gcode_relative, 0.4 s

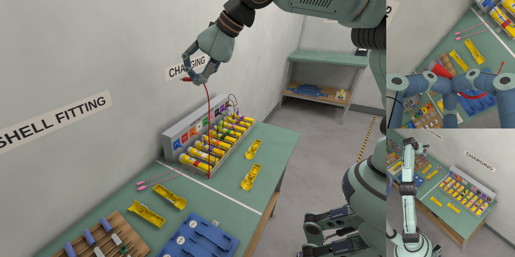R 589 321 497, 56 6 -83, -82 -8 -56, 0, tips 0 -6 131, 8 4 133, -8 4 133. Base. Camera 338 801 679, 40 -74 -53, -89 -45 -4

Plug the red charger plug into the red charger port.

G91 G1 X0.0 Y0.0 Z0.0 A0.0 B0.0 C0.0 S0.0
